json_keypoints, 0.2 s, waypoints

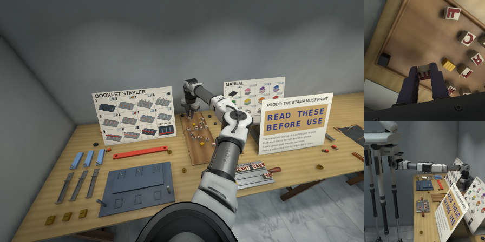R 894 7 861, 1 -1 -100, -50 -87 1, 19. Base. Camera 253 8 1421, 72 6 -69, 8 -100 0
{"arm": {"points": [893.7, 8.2, 980.9, 904.0, 23.6, 860.8, 884.6, -10.0, 861.1]}, "base": [0.0, 0.0, 0.000]}

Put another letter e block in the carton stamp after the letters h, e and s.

{"arm": {"points": [850.0, -21.0, 987.8, 852.8, -12.5, 867.7, 848.3, -32.0, 867.9]}, "base": [-0.1, -0.1, 0.000]}
